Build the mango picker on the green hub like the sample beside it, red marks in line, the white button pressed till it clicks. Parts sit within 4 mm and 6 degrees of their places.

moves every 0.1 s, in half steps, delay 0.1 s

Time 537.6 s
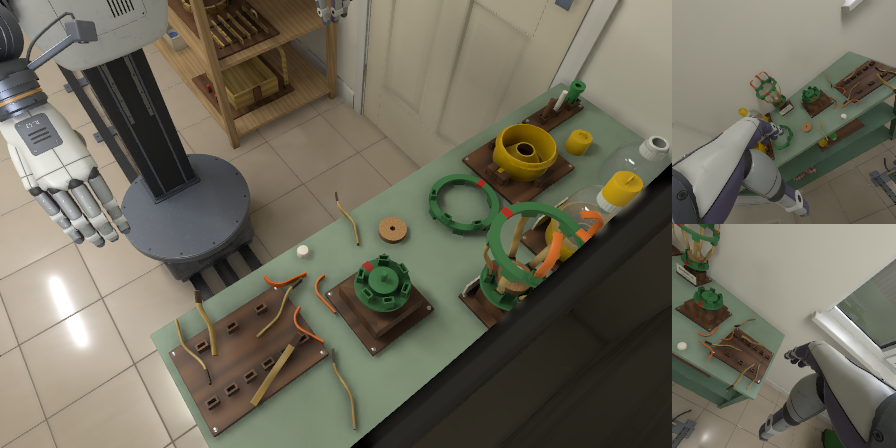C557 R421626340500600500560500420096t515488623i521606624m504606625r487607622l472604602e333617353 L488612432500600500440500580096t515512623i521394624m504394625r487393622l472396602e504603519

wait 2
Li501500500r500511501l500502501
Li502500500m501500500r500542494l502524507
Lm502500500r502564467l506554496
Li502500500r503553448l507562468
Lr502525453l504540454
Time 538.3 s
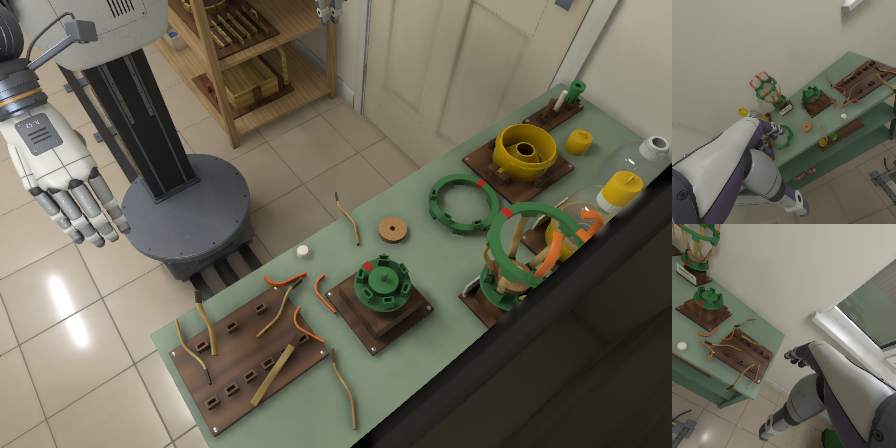C557 R421626340500600500560500420096t515488623i521606624m504606625r487607622l472604602e333617353 L488612432500600500440500580096t515512623i523394624m505394625r488448605l476435606e504603519

Ll502513464
Lr500500492
hold
Lr500500498l501500498
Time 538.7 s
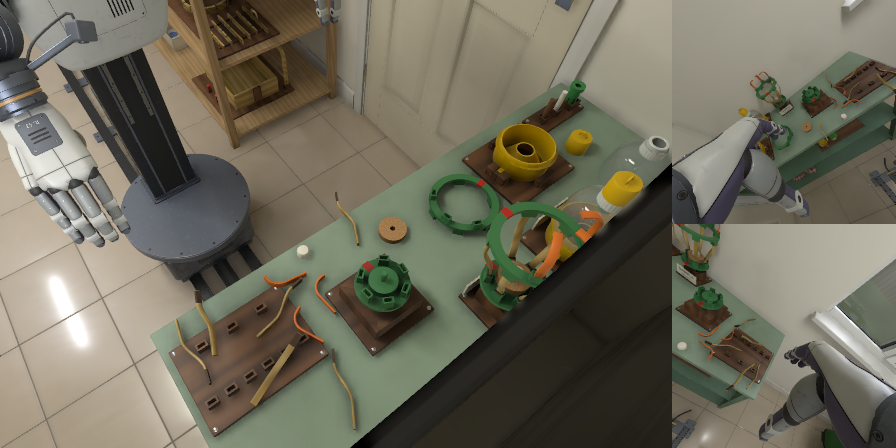C557 R421626340500600500560500420096t515488623i521606624m504606625r487607622l472604602e333617353 L488612432500600500440500580096t515512623i524395624m506394625r490460568l479461563e504603519

Ri501500500r500489501l500498501
Ri502500500m501500500r500458494l502476507 Ll500500498
Rm502500500r502436467l506446496 Ll500500498
Rm502500500r503447447l507438468
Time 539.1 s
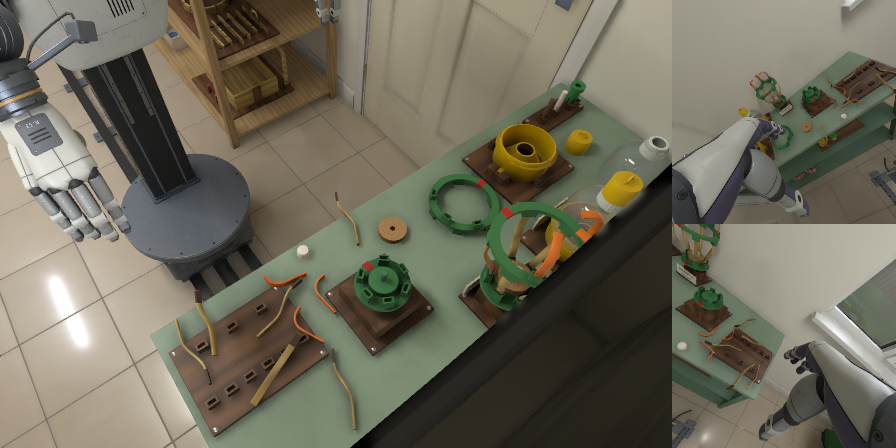C557 R421626340500600500560500420096t515488623i522605624m504606625r487579621l473591608e333617353 L488612432500600500440500580096t515512623i524395624m506394625r490460566l479461562e504603519

Ri501500500r502475452l504460454 Ll500500498
hold
Rl501500485
Rr500500498l501500497 Lt500499500i500501500m500501500
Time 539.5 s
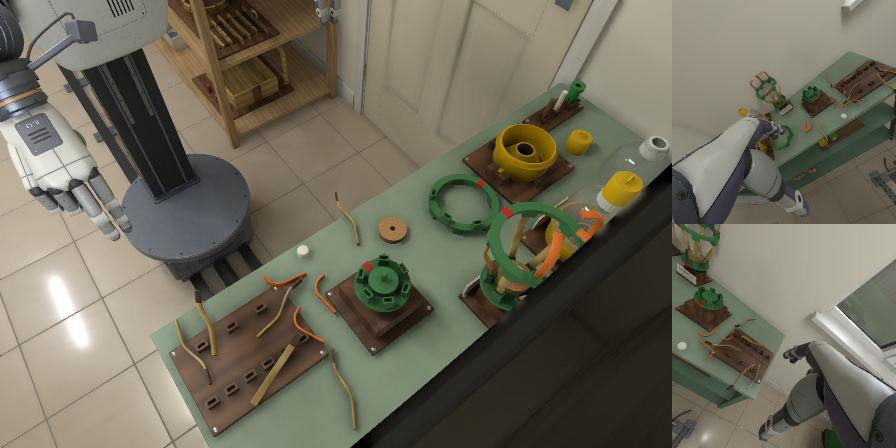C557 R421626340500600500560500420096t515488623i524605624m506606625r490540568l478539564e333617353 L488612432500600500440500580096t515512623i524395624m506394625r490460566l478461560e504603519

Rl501500498 L503506494t500488501i500515501m500512500
L510516487
Rl500500498 L519536474500498500500t500487501m500512500
Rl500500498 L531554460500496500500t500496500m500505500
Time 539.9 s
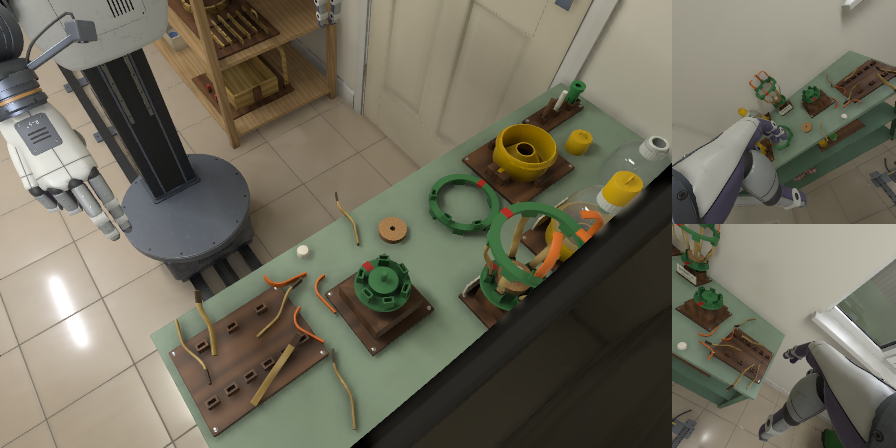C557 R421626340500600500560500420096t515488623i524605624m506606625r490540567l479539562e333617353 L490615429500600500440500580078t515500624i524409625m506406625r490460566l478461559e504604518

L534562454500496500500t500498500i500501500m500501500
L532558456498496500500t500490501i500505501m500505500r500500498l501500499
L529552459498496500500t500498500i499500500m500502500r501500500l501500500
L527550463i500499500r500500501
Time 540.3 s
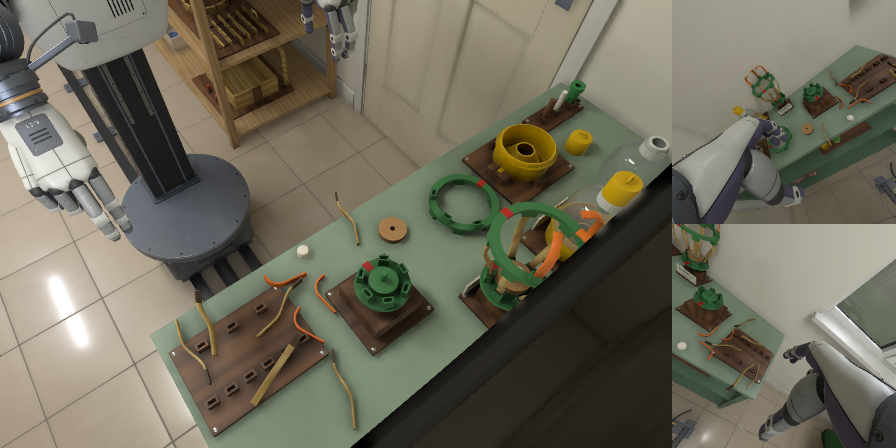C557 R421626340500600500560500420096t515488623i524605624m506606625r490540567l478539560e333617353 L496627420500600500438500578067t515493625i524412626m506410625r490460565l479461559e505609514

L527548463500496498500r500500501
L527550463500496498500
L529548463
L529550463498496500500e502514484
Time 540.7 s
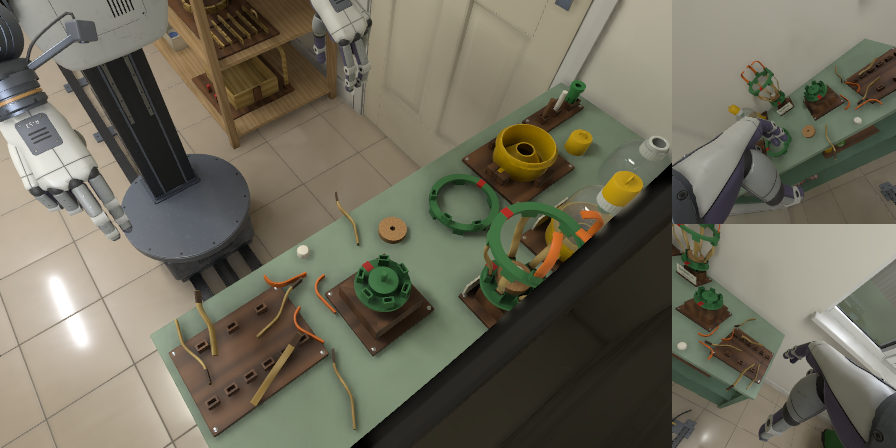C557 R421626340500600500560500420096t515488623i524605624m506606625r490540567l478539560e333617353 L502637413500600500436500577071t515496624i524410626m506410625r490460566l479461559e506612510

L527548463498496500500e501508478
L527548463
L527548463500496500500
L527550463
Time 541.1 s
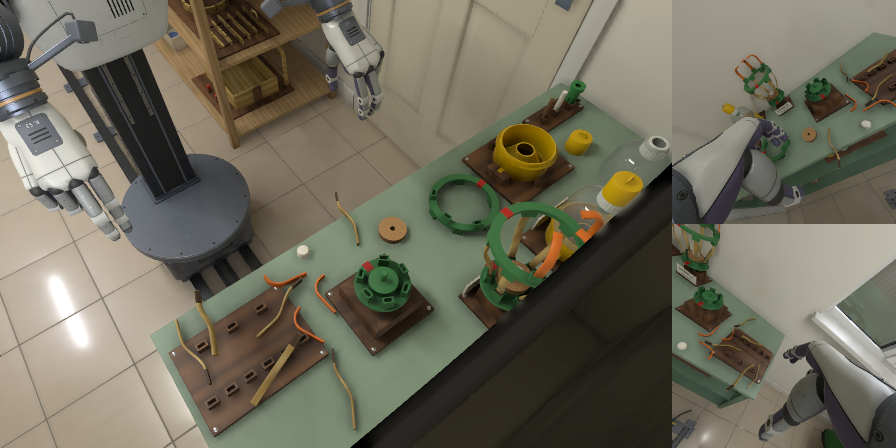C557 R421626340500600500560500420096t515488623i524605624m506606625r490540567l478539560e333617353 L507646406500600500434500575071t515496624i524410626m506410625r490460566l479461559e506615505

L527550463500496498500
L527548463498496498500
L527548463
L527548465498498500500
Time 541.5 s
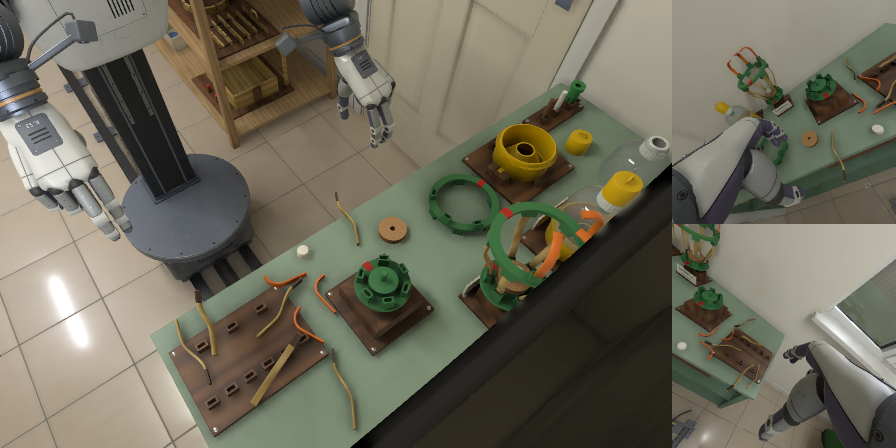C557 R421626340500600500560500420096t515488623i524605624m506606625r490540567l478539560e333617353 L512655399501600500432501574071t515496624i524410626m506410625r490460566l479461559e506618501

L527550463500496500500
L527548463
L527548463500496498500
L529548463498496498500
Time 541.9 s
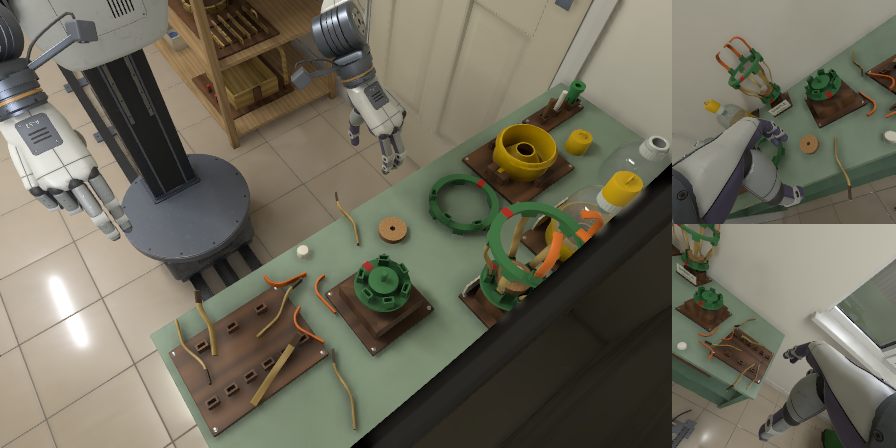C557 R421626340500600500560500420096t515488623i524605624m506606625r490540567l478539560e333617353 L518666391501600500431501572071t515496624i524410626m506410625r490460566l479461559e505623493

L527548463
L527548465498498500500e492514467
L525548465498496500500
L527548465
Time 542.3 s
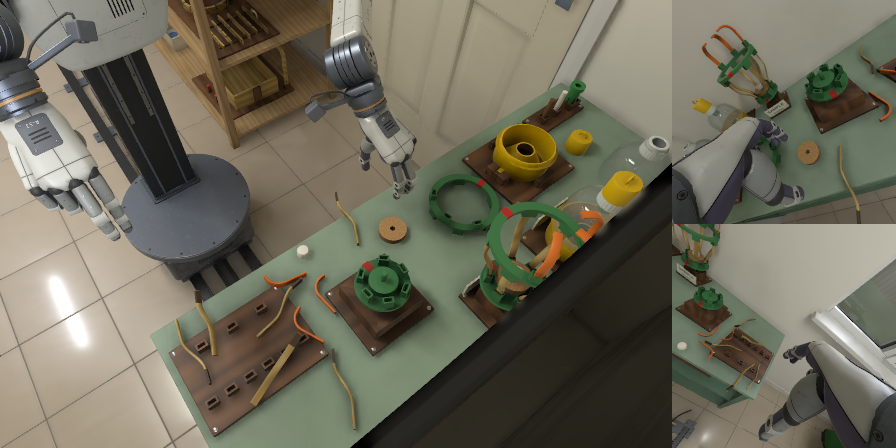C557 R421626340500600500560500420096t515488623i524605624m506606625r490540567l478539560e333617353 L523675384501600499429501570071t515496624i524410626m506410625r490460566l479461559e503626485

L527554463500496500500
L529566463
L522568469500496498500
L515558480
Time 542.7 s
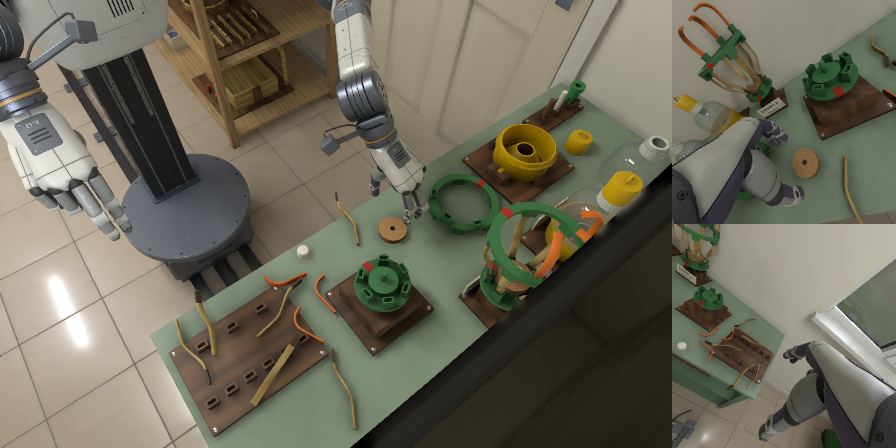C557 R421626340500600500560500420096t515488623i524605624m506606625r490540567l478539560e333617353 L529688377501600500427501569071t515496624i524410626m506410625r490460566l479461559e500632477

L507538491
L502524498498500500500
L500512500
hold
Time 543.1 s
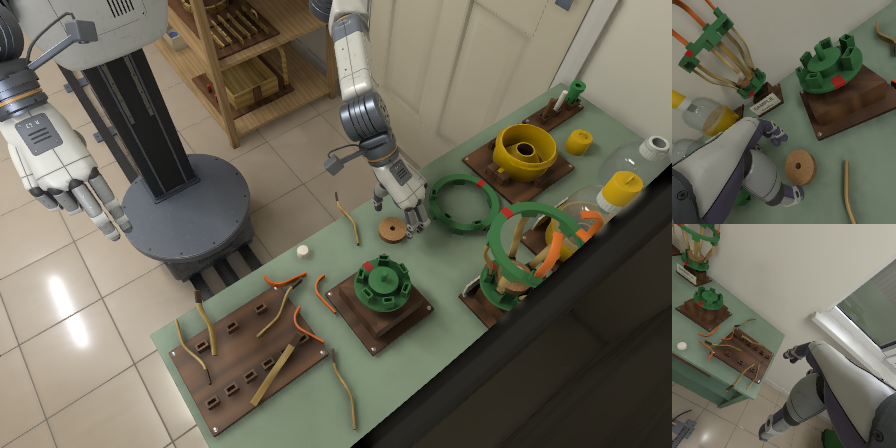C557 R421626340500600500560500420096t515488623i524605624m506606625r490540567l478539560e333617353 L529693376501600499427502568071t515496624i524410626m506410625r490460566l479461559e499634475

hold
hold
L500508500
L500516500
L500526498
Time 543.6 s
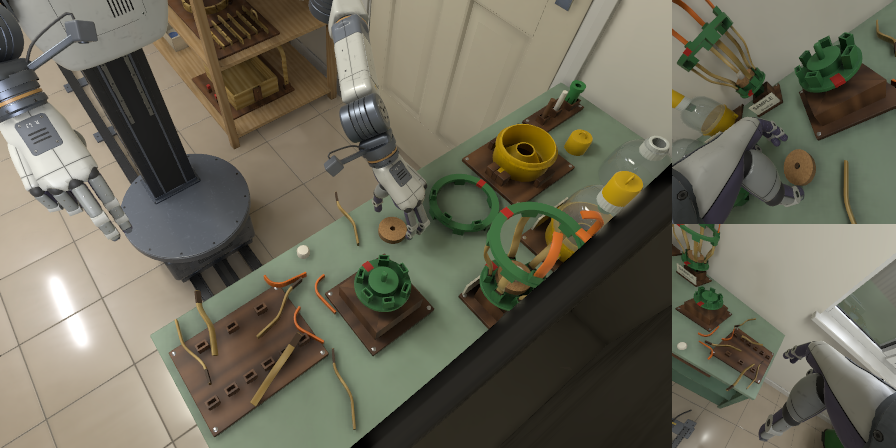C557 R421626340500600500560500420096t515488623i524605624m506606625r490540567l478539560e333617353 L530694376501600499427502568071t515496624i524410626m506410625r490460566l479461559e499635475

L500530498e497504494
L500528500e497506494
L500522500
L502516500
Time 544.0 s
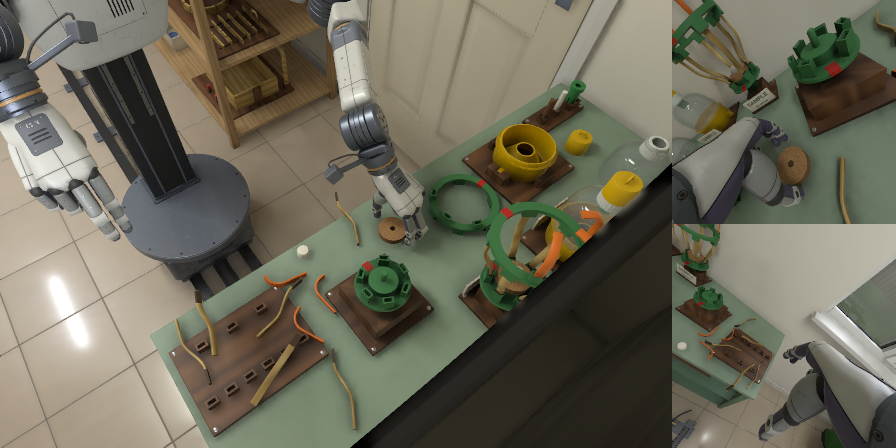C557 R421626340500600500560500420096t515488623i524605624m506606625r490540567l478539560e333617353 L530700375501600499427502568071t515496624i524410626m506410625r490460566l479461559e498637474

L502512500
L500506500
hold
hold
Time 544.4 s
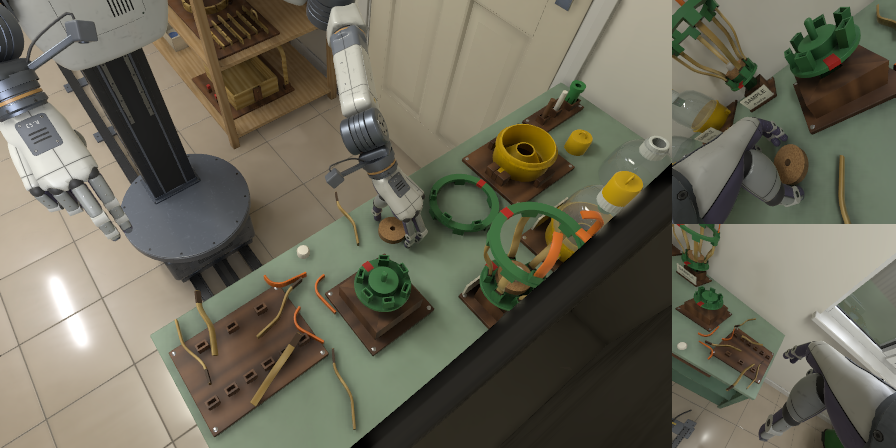C557 R421626340500600500560500420096t515488623i524605624m506606625r490540567l478539560e333617353 L530702375501600499427502568071t515496624i524410626m506410625r490460566l479461559e497638474

L500500500
Lt500495500i500504500m500505500
hold
Lt500495500i500504500m500505500
Lt500495500i500504500m501505500
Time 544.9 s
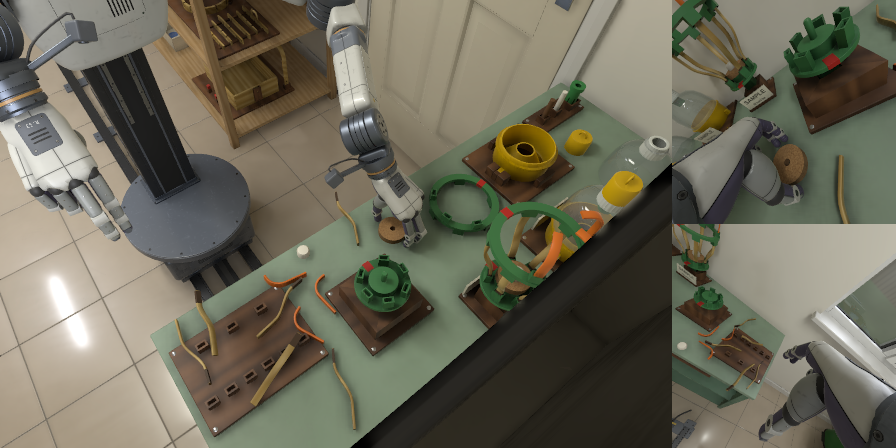C557 R421626340500600500560500420096t515488623i524605624m506606625r490540567l478539560e333617353 L530702375501600499427502568064t515493624i524413626m506414625r490460566l479461559e497638474

Lt500495500i500504500m501505500
Li500505500m500505500
Lt500496500i500505500m500505500
Lt500496500i500505500m500505500
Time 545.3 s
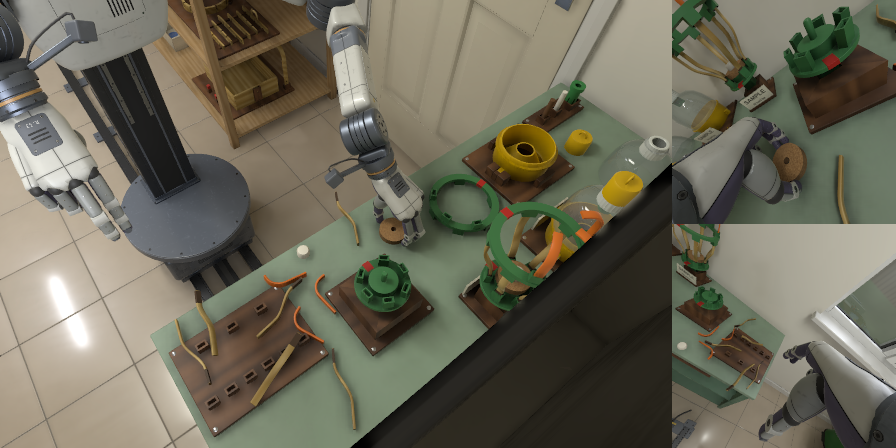C557 R421626340500600500560500420096t515488623i524605624m506606625r490540567l478539560e333617353 L530702375501600499427502568054t515488624i524418626m506419625r490460566l479461559e497638474

Lt500501500i500505500m500500499
Lt500496500i500502500m500502500
Lt501485498i499505499m500506498r500499498l500499498
Lt502475496i499509499m500511498r500500497l500500497
Lt502473495i499512498m499513497r500500497l501500497
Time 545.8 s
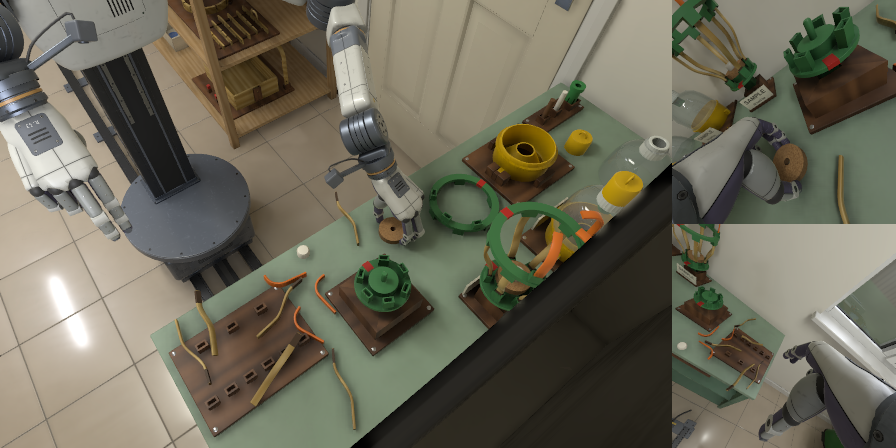C557 R421626340500600500560500420096t515488623i524605624m506606625r490540567l478539560e333617353 L530702375501600499427502568051t515487624i524421625m506421625r490460565l479461558e497638474

Lt501473495i499514498m499514497r500500497l501500497
Li499515498m500515497r500500497
Lr500500497l500500498
Li499514498r500500497l500500498
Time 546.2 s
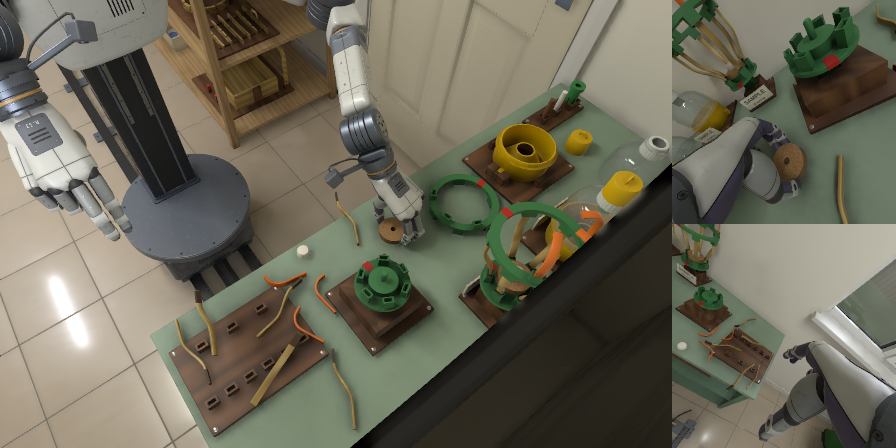C557 R421626340500600500560500420096t515488623i524605624m506606625r490540567l478539560e333617353 L530702375501600499427502568049t515486624i524422625m506422625r490460561l479461555e497638474

hold
L500496500t502472494i498513498m499513496r500499497l500499498
L500488500
L500474500
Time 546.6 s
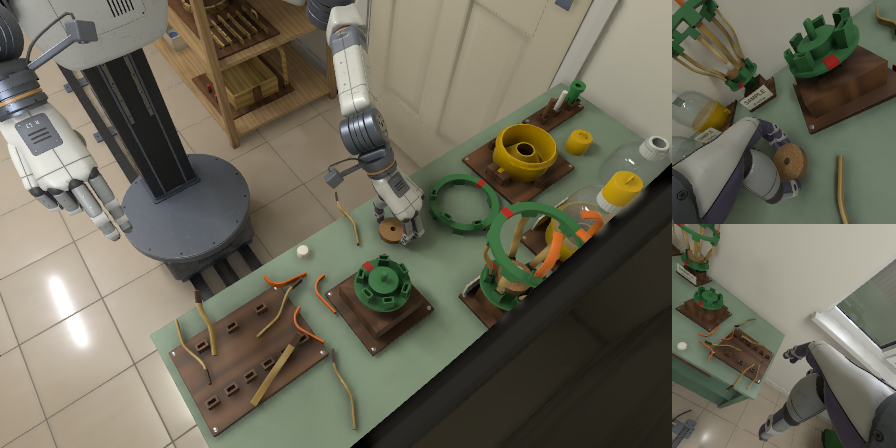C557 R421626340500600500560500420096t515488623i524605624m506606625r490540567l478539560e333617353 L530702375501600499427502568049t515486624i524422625m506422625r490460558l479460553e497638474

L500462500500502498500r500499498l500499499
L494448497501504496500
L485436492503508494500
L473430487504512488500i499514498r499498499l500499499
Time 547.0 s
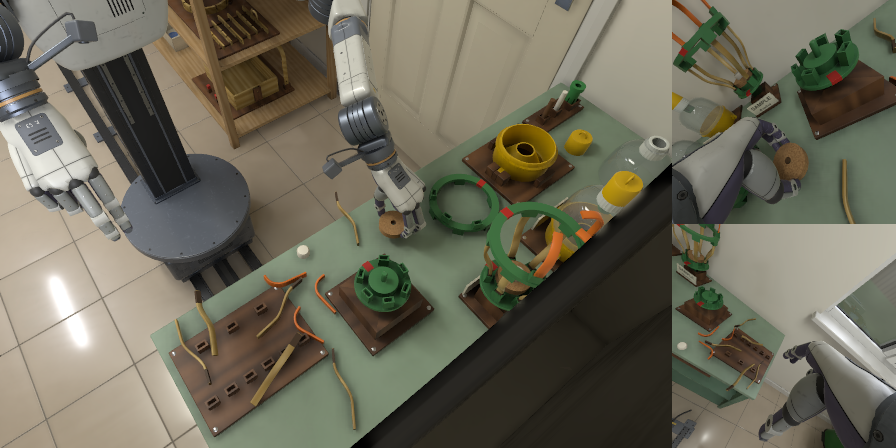C557 R421626340500600500560500420096t515488623i524605624m506606625r490540567l478539560e333617353 L529693375503600499428503570048t515486624i524421625m506423625r490458556l478459552e499635475

L464434481504518484500e504464497
L456438478505524478500
L453440476505526476500
L449442475505526476500
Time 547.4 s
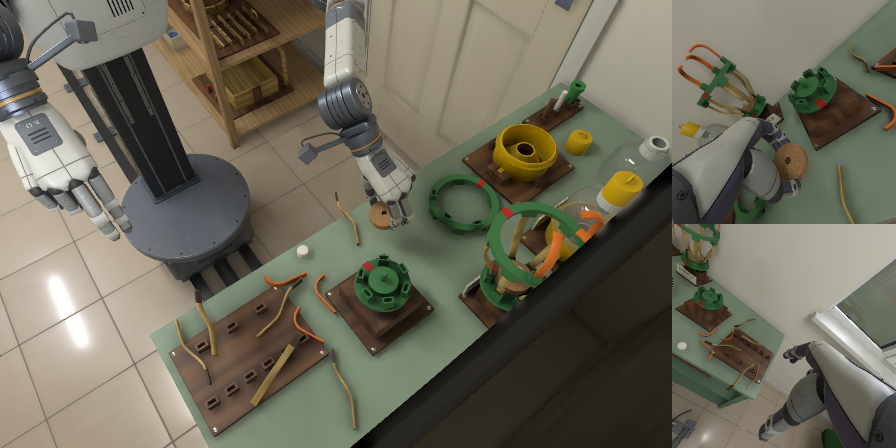C557 R421626340500600500560500420096t515488623i524605624m506606625r490540567l478539560e333617353 L522680372515599500439509579048t515486624i524421626m506423625r490457556l478458551e500629474

L449442473505526476500
L449442473505526476500
L449442475505526476500
Re500500498 L454448478505524478500e494468483
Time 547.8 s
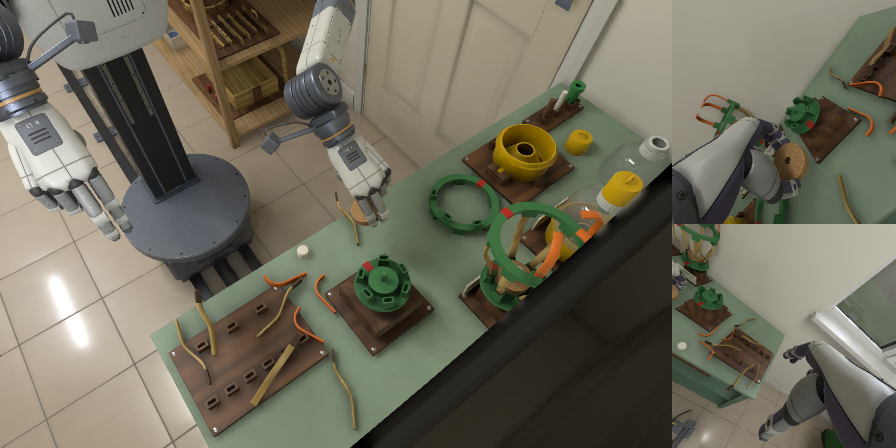C557 R421626340500600500560500420096t515488623i524605624m506606625r490540567l478539560e333617353 L512667366533594499458515590048t515486624i524421626m506423625r490457556l478458551e499622471

L460456481504522482500
L472468486504516486500
L481478492503510490500
hold
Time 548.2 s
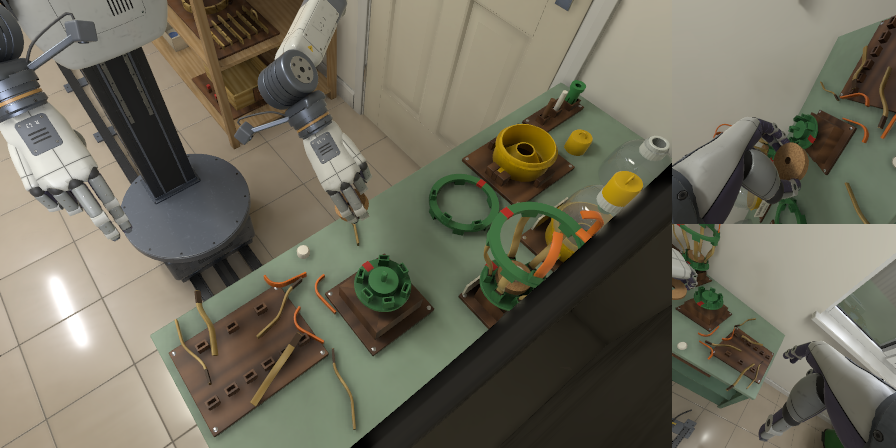C557 R421626340500600500560500420096t515488623i524605624m506606625r490540567l478539560e333617353 L506660363542591497471517594048t515486624i524421626m506423625r490457556l478458551e498618468

hold
L500500500
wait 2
B503500500
B512500500
B526500500
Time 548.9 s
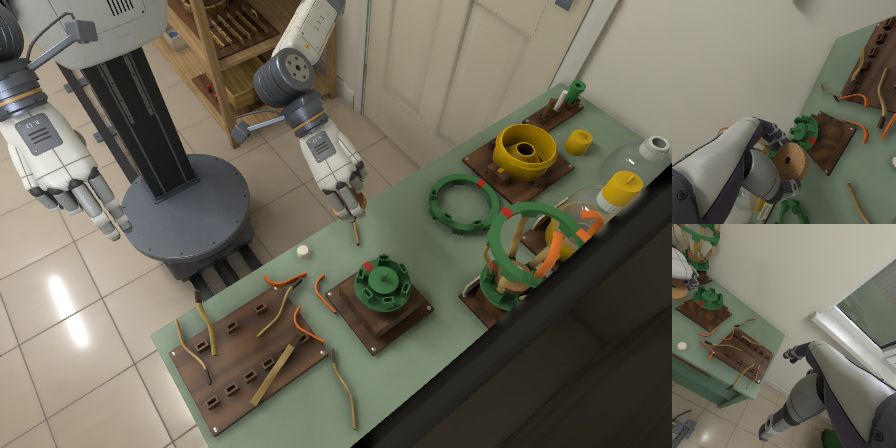C557 R421626340500600500560500420096t515488623i524605624m506606625r490540567l478539560e333617353 L505659363543590497471517594048t515486624i524421626m506423625r490457556l478458551e498618468

B539500500
B550499501
B557499501
B562500500
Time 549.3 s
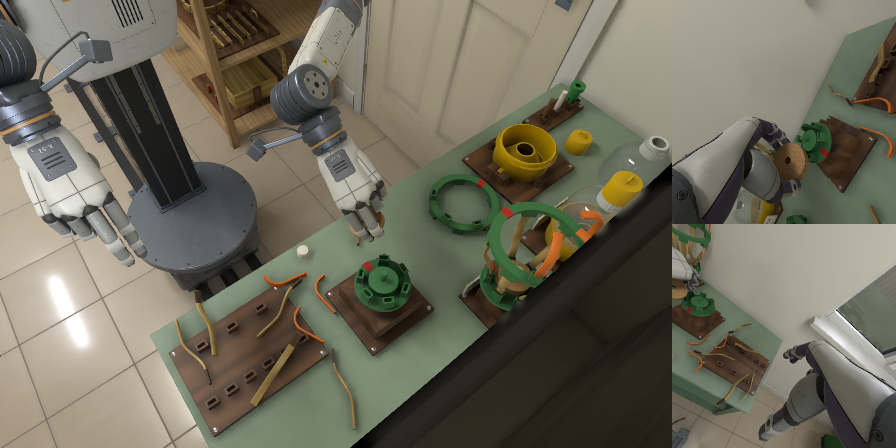C557 R432626325500600500560500420096t515488623i524605624m506606625r490540567l478539560e346617335 L516659348543590497471517594048t515486624i524421626m506423625r490457556l478458551e511618451

B563500500
B562499500
B557499501
B548500501
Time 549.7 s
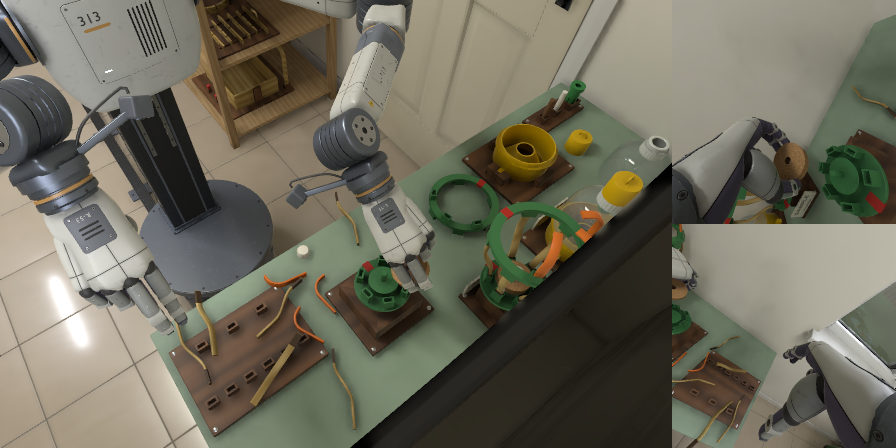C557 R449626303500600500560500420096t515488623i524605624m506606625r490540567l478539560e362617314 L532660326543590497471517594048t515486624i524421626m506423625r490457556l478458551e526618429

B537500500
B525499500
B511499500
hold
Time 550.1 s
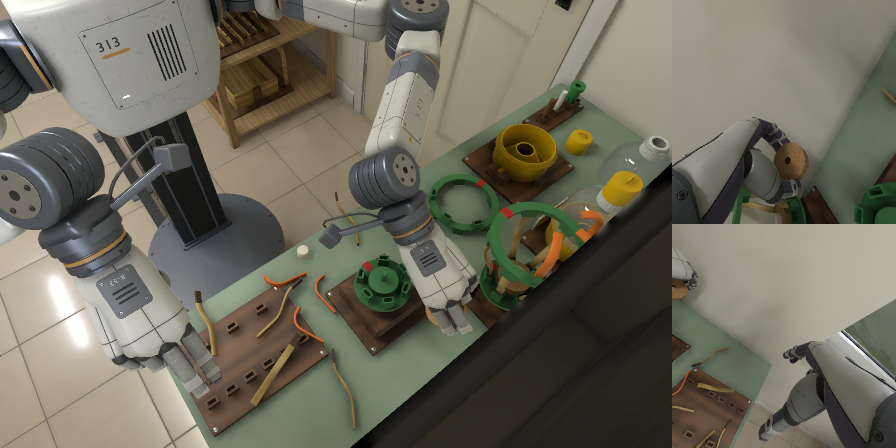C557 R458626291500600500560500420096t515488623i524605624m506606625r490540567l478539560e369617305 L541660314543590498471516594048t515486624i524421626m506423625r490457556l478458551e533618420

hold
hold
hold
hold
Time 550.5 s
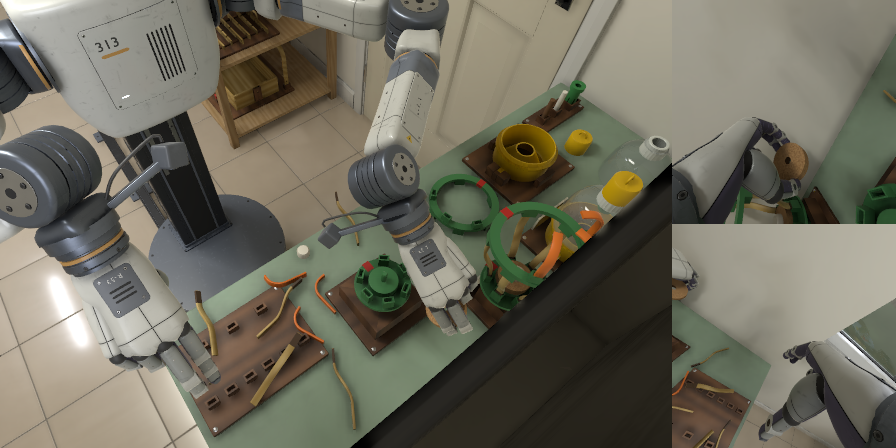C557 R457626293500600500560500420096t515488623i524605624m506606625r490540567l478539560e369617305 L540659315543590497471517594048t515486624i524421626m506423625r490457556l478458551e533618420

hold
hold
Li497515497m501512497
hold
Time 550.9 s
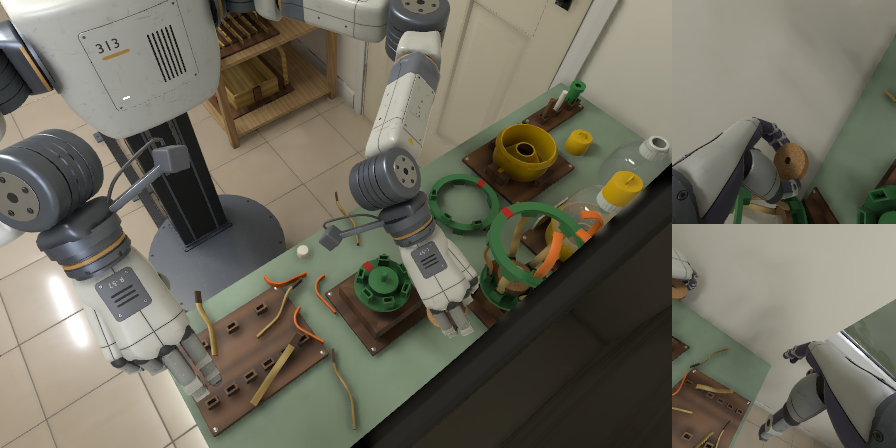C557 R457626292500600500560500420096t515488623i524605624m506606625r490540567l478539560e369617305 L541659315543590497471517594048t515486624i524421626m506423625r490457556l478458551e533618420

hold
R502504500504500501500 L495502505499500504500
R504508502508502501500 L488502515501500508500
R506514503516504502500 L476502527500502516500
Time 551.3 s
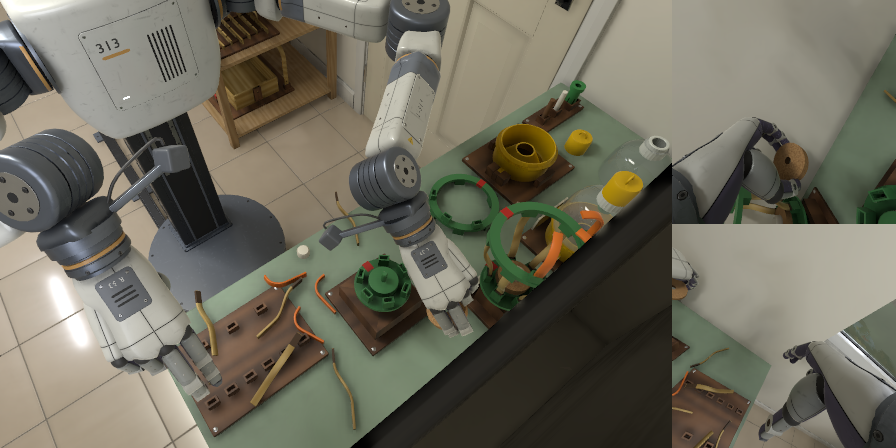C557 R457626292500600501560501420096t515488623i524605624m506606625r490540567l478539560e369617305 L540660315542591497471516594049t515486624i523421625m506423625r490457556l478458551e533618421

R508520503524504503500 L467504536501502522500
R512526504530506504500 L460508545502504529500
R514532504534506504500 L455510553502504533500
R514534504536506505500 L452510556502504534500e517508553
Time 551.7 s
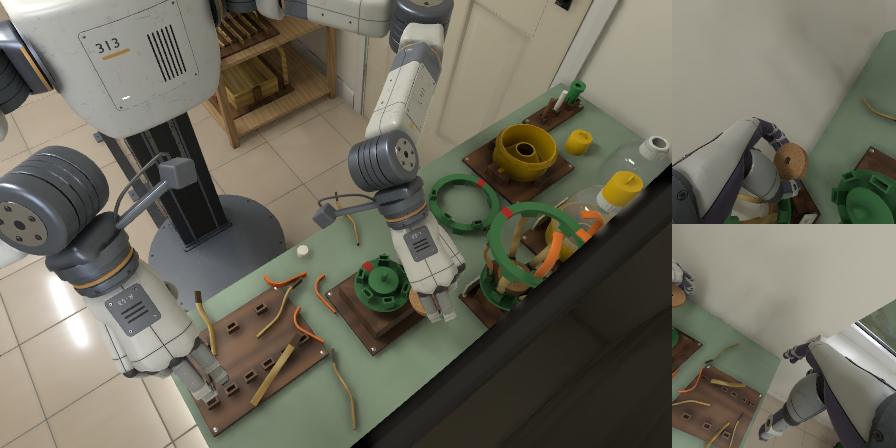C557 R458630293498599515558513419096t515488623i524605624m506606625r490540567l478539560e372619305 L534661322529596497470512595049t515486624i523421625m506423625r490457556l478458551e536619427

R514536504538506505500 L453510554502502533500e514506546
R513534506538508505500 L458516545502502529500e511506540
R513536506537506507500 L465522536501502522500
R512530504532506504500 L479524522502502516500
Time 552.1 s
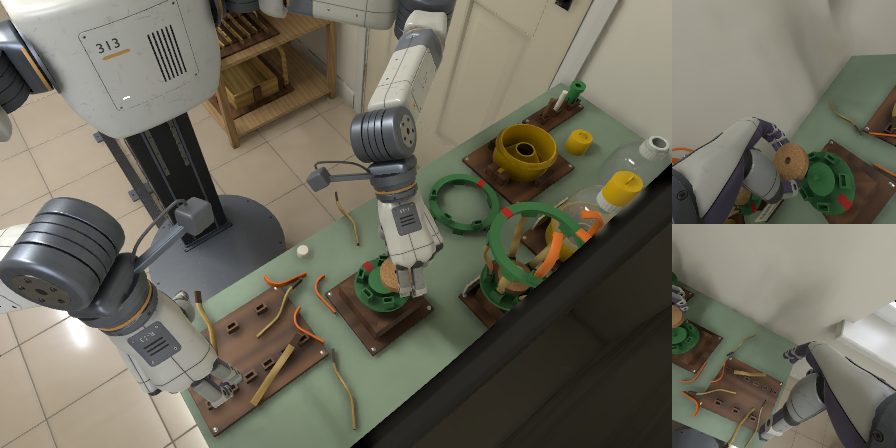C557 R461637295496590543553538424096t515488623i524605624m506606625r490540567l478539560e378623306 L523664333506600498471504595049t515486624i523421625m506423625r490457556l478458551e539621438

R510526503528506504500 L488524513
R506520503520504503500 L495520505
R504514502514502502500 L498514502500500502500
L500508500
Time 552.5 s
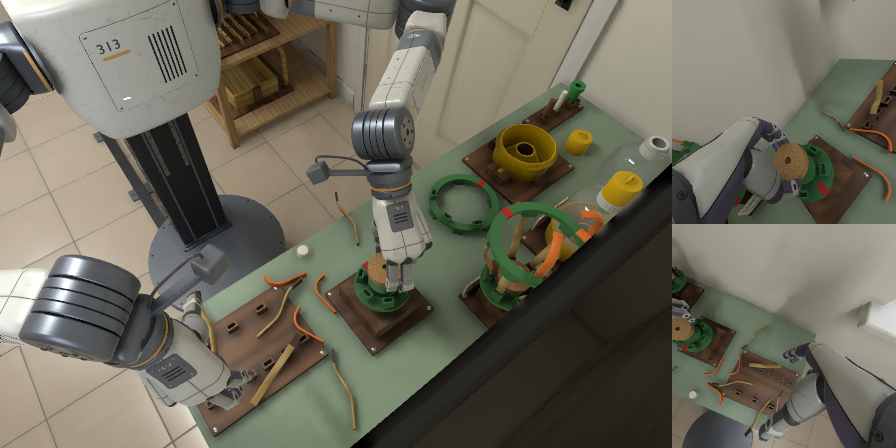C557 R463642297496581558549552431096t515488623i524605624m506606625r490540567l478539560e380625306 L521668336501600499471502596049t515486624i523421625m506423625r490457556l478458551e539623439

R502502500
hold
hold
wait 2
L502500500
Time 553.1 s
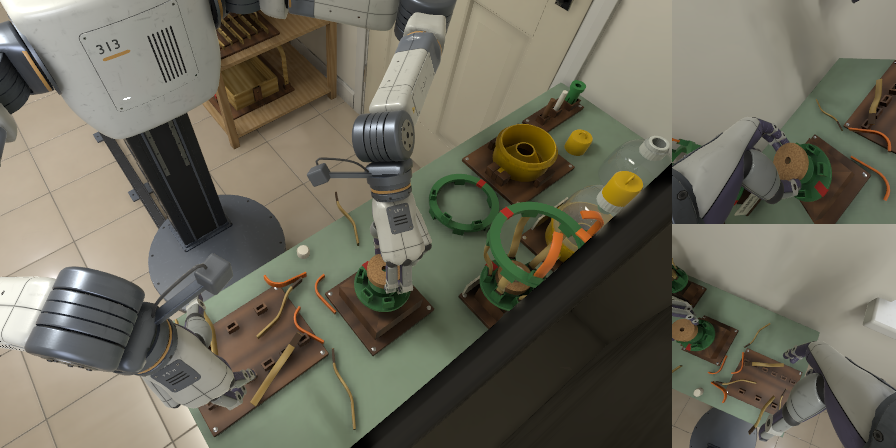C557 R463642297496580559549553431096t515488623i524605624m506606625r490540567l478539560e381625306 L521669336500600498471502596049t515486624i523421625m506423625r490457556l478458551e539623439

L502502502500500502500
L504504502
L504506502500500502500
L504508501i499514498
L502510500
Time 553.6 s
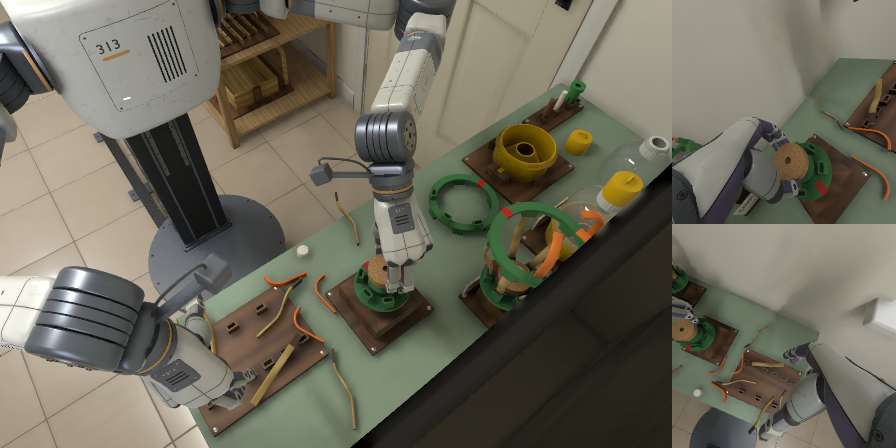C557 R463642297496580559549553431096t515488623i524605624m506606625r490540567l478539560e381625306 L521669336499600498471501596049t515486624i523421625m506423625r490457556l478458551e539624440

L500512500
L500512500
L500512500
L500512500
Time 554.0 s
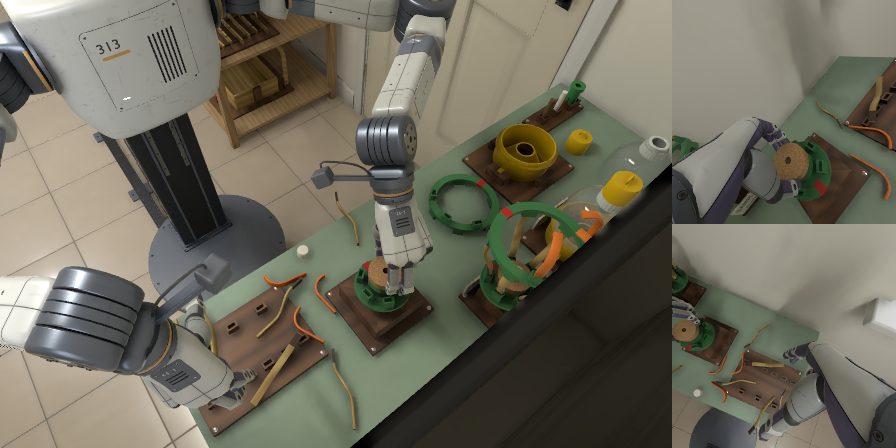C557 R463642297496580559549553431096t515488623i524605624m506606625r490540567l478539560e381625306 L521672336499600498471501596049t515486624i524421625m506423625r490457556l478458551e539625440

L500512500
L500512500
L500512500
L500512500
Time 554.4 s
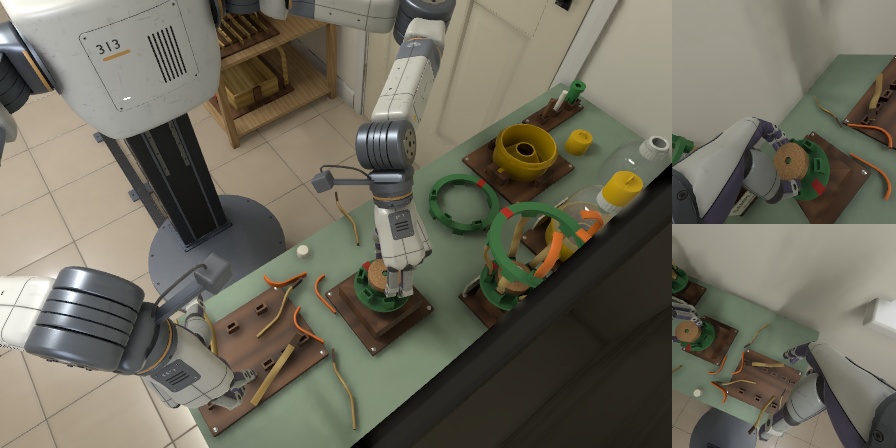C557 R463642297496580559549553431096t515488623i524605624m506606625r490540567l478539560e381625306 L521674336499600498471501596049t515486624i524421625m506423625r490457556l478458551e539626440

L500510500
hold
hold
Lt501480497i499511499m500509498
Lt500493500i499504500m500503500
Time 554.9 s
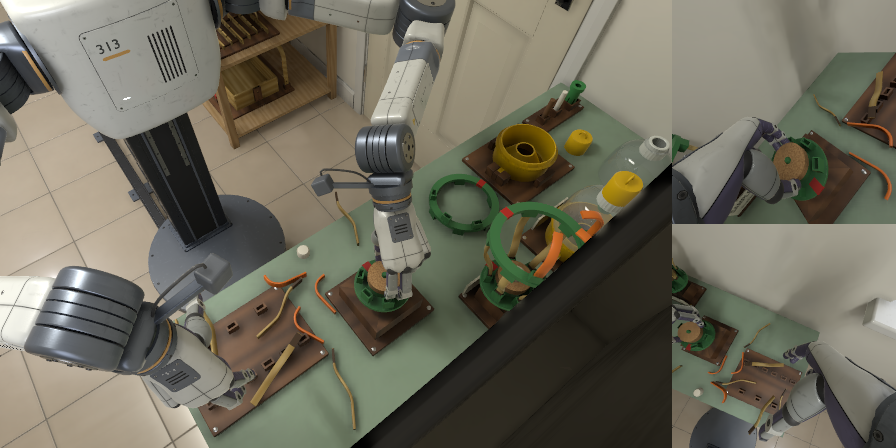C557 R463642297496580559549553431096t515488623i524605624m506606625r490540567l478539560e381625306 L521675336499600498471501596049t515486624i524421625m506423625r490457556l478458551e539627440

Lt500501500i500499500m500499500
Lt500503500i500497500m500497500
L500502500t500504500i500495500m500495500
Lt500511500i500488500m500488500r500502504l500502504
